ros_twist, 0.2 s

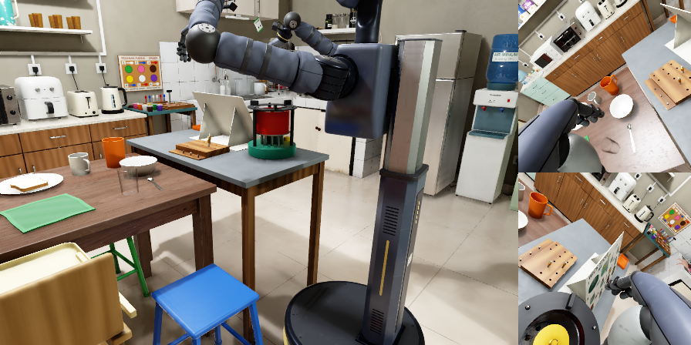R 575 -223 1200, 0 0 -100, 100 0 0, 96, tips 15 -12 123, 21 106 124, 4 106 125, -13 107 122, -28 104 102. L 562 221 1245, 0 0 -100, -100 0 0, 96, tips 15 12 123, 21 -106 124, 4 -106 125, -13 -107 122, -28 -104 102. Base. Camera -373 1100 1248, 57 -75 -32, -80 -61 0

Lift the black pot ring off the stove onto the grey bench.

right_twist: {linear: {x: 0.000, y: 0.000, z: 0.000}, angular: {x: 0.00, y: 0.00, z: 0.00}}
right_gripper: {position: 0.096}
right_thumb: {thumb_x: 0.000, thumb_y: 0.000, thumb_z: 0.000}
right_index: {index_x: 0.000, index_y: 0.000, index_z: 0.000}
right_middle: {middle_x: 0.000, middle_y: 0.000, middle_z: 0.000}
right_ring: {ring_x: 0.000, ring_y: 0.000, ring_z: 0.000}
right_little: {little_x: 0.000, little_y: 0.000, little_z: 0.000}
left_twist: {linear: {x: -0.003, y: 0.003, z: -0.001}, angular: {x: 0.00, y: 0.00, z: 0.00}}
left_gripper: {position: 0.096}
left_thumb: {thumb_x: 0.000, thumb_y: 0.000, thumb_z: 0.000}
left_index: {index_x: 0.000, index_y: 0.000, index_z: 0.000}
left_middle: {middle_x: 0.000, middle_y: 0.000, middle_z: 0.000}
left_ring: {ring_x: 0.000, ring_y: 0.000, ring_z: 0.000}
left_little: {little_x: 0.000, little_y: 0.000, little_z: 0.000}
cmd_vel: {linear: {x: 0.016, y: -0.001}, angular: {z: -0.47}}
